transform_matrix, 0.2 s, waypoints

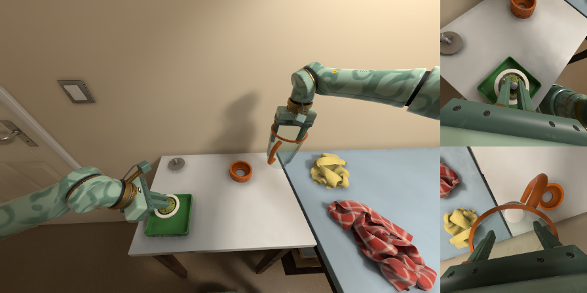R 549 -266 205, 0 0 -100, 15 99 0, 80. L 376 163 106, 27 -48 -83, -87 -49 0, 15. Base. Camera 140 -4 550, 74 -3 -67, -5 -100 0
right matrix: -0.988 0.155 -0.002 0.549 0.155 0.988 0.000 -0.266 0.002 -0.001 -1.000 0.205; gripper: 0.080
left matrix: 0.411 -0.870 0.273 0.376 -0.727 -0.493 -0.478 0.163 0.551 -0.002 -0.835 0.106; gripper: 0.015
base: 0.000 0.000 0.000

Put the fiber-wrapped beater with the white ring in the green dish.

right matrix: -0.988 0.155 -0.002 0.549 0.155 0.988 0.001 -0.266 0.002 0.000 -1.000 0.205; gripper: 0.110
left matrix: 0.418 -0.866 0.276 0.375 -0.723 -0.501 -0.476 0.163 0.550 -0.001 -0.835 0.106; gripper: 0.000
